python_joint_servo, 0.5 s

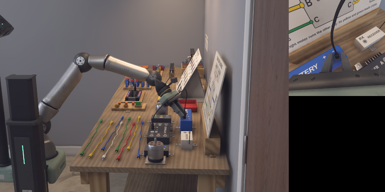R joints 61 34 -37 80 -6 32 36, 20 -711 91, -33 -63 -70, -89 47 0, 21. Torso joints 329. Base. Camera -1801 -705 670, 96 9 -26, 9 -100 -2
arm.servo_j([1.059, 0.590, -0.645, 1.393, -0.099, 0.552, 0.630])
arm.gripper.move(0.021)
torso.move(0.329)
base.move(0.000, 0.000, 0.000)

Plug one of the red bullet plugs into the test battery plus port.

arm.servo_j([0.994, 0.536, -0.683, 1.442, -0.129, 0.569, 0.656])
